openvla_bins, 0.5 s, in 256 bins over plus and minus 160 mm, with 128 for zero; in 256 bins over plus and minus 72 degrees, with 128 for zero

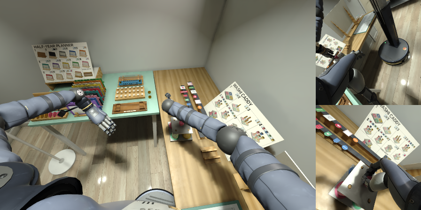R 157 105 796, 1 64 77, 99 -13 10, 1, tips 27 43 119, 23 56 123, 6 63 124, -10 42 56, -22 41 51. L -325 130 712, 0 64 77, -83 -43 36, 96, tips 15 34 108, 21 -127 110, 4 -128 111, -12 -128 107, -30 -123 86. Base. Head 12 50. Camera 799, 0 -64 -77

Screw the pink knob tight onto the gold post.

131 127 129 128 129 128 0 124 132 128 128 124 128 128 127 129 128 128 128 128 128 128 128 128 128 128 128 128 255 128 128 128 128 128 128 128 128 128 128 128 128 128 128 128 128 128 128 128 128
